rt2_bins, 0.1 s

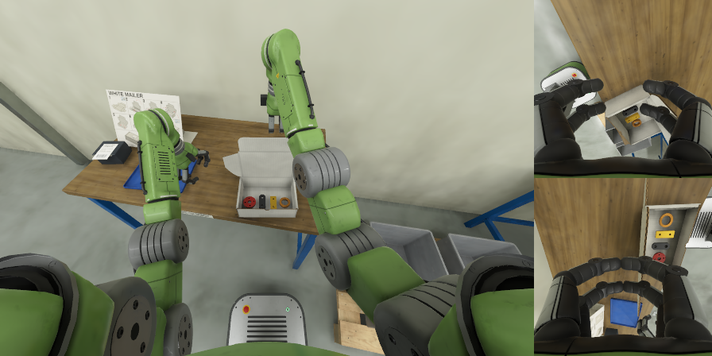R 654 -32 326, 14 0 -99, -99 0 -14, 0, tips 18 -9 130, 18 4 130, -18 6 130, -18 -7 130. L 558 269 193, 17 -14 -98, 88 -42 21, 47, tips 18 32 130, 18 -32 130, -18 -31 131, -18 32 130. Base. Head 0 52. Camera 111 1 730, 61 0 -79, 0 -100 0

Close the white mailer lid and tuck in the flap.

0 128 128 128 128 128 128 255 128 128 128 128 128 128 128 128 128 128 128 128 128 128 128 128 128 128 159 128 128 128 128 128 128 128 128 128 128 128 128 128 128 128 128 128
